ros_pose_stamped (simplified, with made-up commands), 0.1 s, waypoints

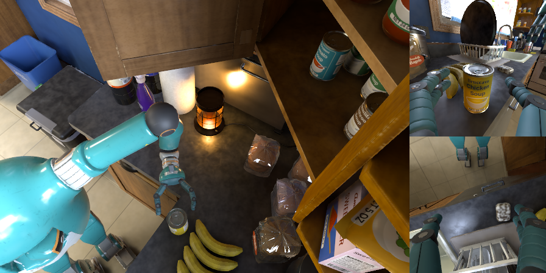R 370 34 174, 0 0 -100, 0 100 0, 126, tips 0 -75 146, 12 74 147, -12 74 147. L 308 403 89, 85 -52 -4, -52 -85 0, 100, tips 0 59 145, 12 -58 147, -12 -58 147. Camera 584 276 1025, -39 35 -85, 66 75 1
right_pose: {position: {x: 0.3705, y: 0.0341, z: 0.1738}, orientation: {x: -0.001, y: -1.000, z: 0.000, w: 0.000}}
right_gripper: {position: 0.1261}
right_thumb: {thumb_x: 0.0000, thumb_y: -0.0749, thumb_z: 0.1456}
right_index: {index_x: 0.0115, index_y: 0.0736, index_z: 0.1467}
right_middle: {middle_x: -0.0115, middle_y: 0.0736, middle_z: 0.1467}
left_pose: {position: {x: 0.3077, y: 0.4027, z: 0.0886}, orientation: {x: 0.693, y: -0.195, z: 0.667, w: 0.190}}
left_gripper: {position: 0.1001}
left_thumb: {thumb_x: 0.0000, thumb_y: 0.0594, thumb_z: 0.1455}
left_index: {index_x: 0.0115, index_y: -0.0578, index_z: 0.1469}
left_middle: {middle_x: -0.0115, middle_y: -0.0578, middle_z: 0.1468}

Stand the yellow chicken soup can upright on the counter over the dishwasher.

right_pose: {position: {x: 0.3705, y: 0.0339, z: 0.1740}, orientation: {x: -0.001, y: -1.000, z: 0.000, w: 0.000}}
left_pose: {position: {x: 0.2777, y: 0.4259, z: 0.1345}, orientation: {x: 0.737, y: -0.213, z: 0.616, w: 0.180}}
left_gripper: {position: 0.1009}
left_thumb: {thumb_x: 0.0000, thumb_y: 0.0604, thumb_z: 0.1453}
left_index: {index_x: 0.0115, index_y: -0.0588, index_z: 0.1467}
left_middle: {middle_x: -0.0115, middle_y: -0.0588, middle_z: 0.1466}
